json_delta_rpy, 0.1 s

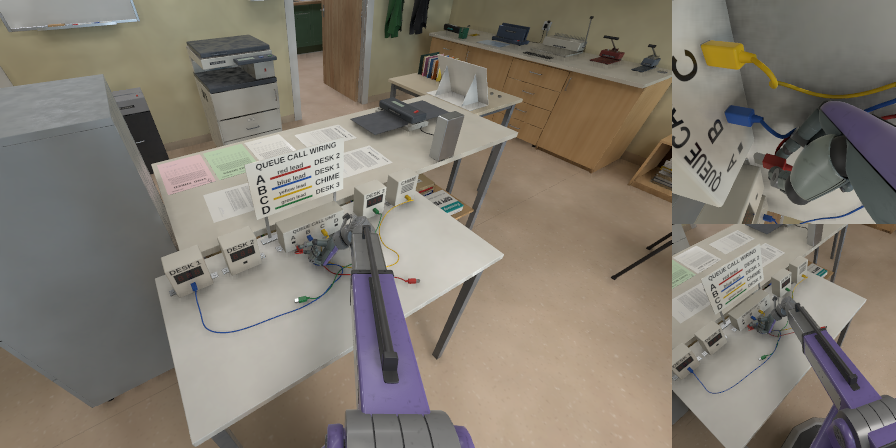R 686 -233 51, 65 76 0, -7 6 -100, 0, tips 15 37 122, 16 60 122, 7 33 70, -8 29 64, -17 31 56. Base. Camera 23 119 829, 60 -45 -66, -60 -80 0

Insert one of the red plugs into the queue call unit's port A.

{"arm": {"position": {"x": 3.9, "y": -0.2, "z": -1.9}, "rotation": {"roll": -0.1, "pitch": -0.2, "yaw": 0.3}}}
